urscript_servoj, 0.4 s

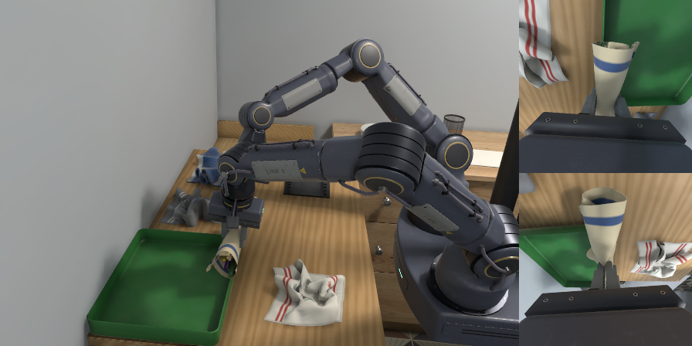R joints -16 49 12 71 -8 54 -64, 567 60 127, 9 42 -90, -100 1 -10, 3. L joints 10 45 30 79 -34 61 -64, 572 126 89, 9 -21 -97, 100 -1 10, 27. Torso joints 485. Base. Camera 418 987 706, 10 -88 -46, -99 -13 2
servoj([-0.2792, 0.8591, 0.2099, 1.2409, -0.1422, 0.9348, -1.1175]) # right
rq_move(248) # right
servoj([0.1808, 0.7809, 0.5193, 1.3822, -0.5933, 1.0568, -1.1196]) # left
rq_move(191) # left
set_torso([0.485])
set_base([0.000, 0.000, 0.0000])

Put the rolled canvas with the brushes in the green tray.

servoj([-0.3303, 0.9399, 0.2019, 1.1163, -0.1598, 0.9501, -1.0935]) # right
rq_move(255) # right
servoj([0.2296, 0.7928, 0.5195, 1.3176, -0.5949, 1.0666, -1.2034]) # left
rq_move(197) # left
set_base([0.000, 0.000, -0.0002])
